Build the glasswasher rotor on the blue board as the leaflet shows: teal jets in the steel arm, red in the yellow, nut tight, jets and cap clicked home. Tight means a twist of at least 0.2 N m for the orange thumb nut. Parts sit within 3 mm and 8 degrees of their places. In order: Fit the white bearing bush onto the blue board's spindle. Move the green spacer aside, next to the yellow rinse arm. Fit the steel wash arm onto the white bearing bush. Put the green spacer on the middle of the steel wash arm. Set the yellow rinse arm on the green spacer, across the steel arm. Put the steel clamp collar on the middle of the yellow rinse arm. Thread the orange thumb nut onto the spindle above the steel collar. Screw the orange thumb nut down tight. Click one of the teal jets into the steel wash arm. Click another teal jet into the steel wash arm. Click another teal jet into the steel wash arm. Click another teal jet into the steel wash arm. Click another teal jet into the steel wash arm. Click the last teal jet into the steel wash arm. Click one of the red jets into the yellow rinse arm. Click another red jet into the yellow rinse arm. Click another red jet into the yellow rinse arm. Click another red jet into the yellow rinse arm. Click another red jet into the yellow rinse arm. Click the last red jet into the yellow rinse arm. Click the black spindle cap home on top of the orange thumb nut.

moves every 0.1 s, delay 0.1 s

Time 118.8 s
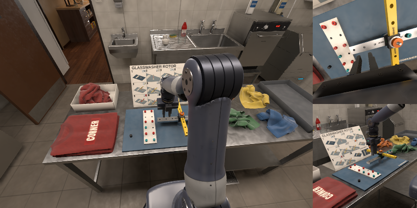C545 R509652371501600500600499509022e523540307 E494545

R449520490
R455520491
R463519493
R474517494
R482516496
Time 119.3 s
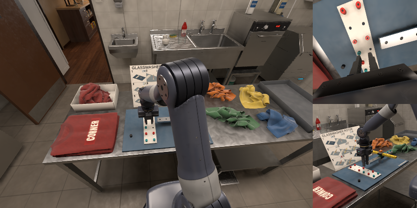C545 R486662367501600500600499509022e511546311 E494545

R490513498
R496511499
R499506499
hold
hold
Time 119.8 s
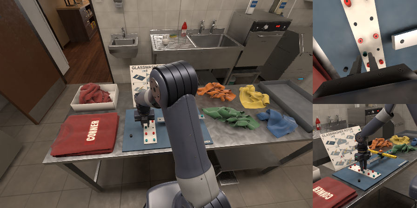C545 R483667367501600500600499509022e508548314 E494545

hold
hold
hold
R502499499
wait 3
R501507500
R502514500
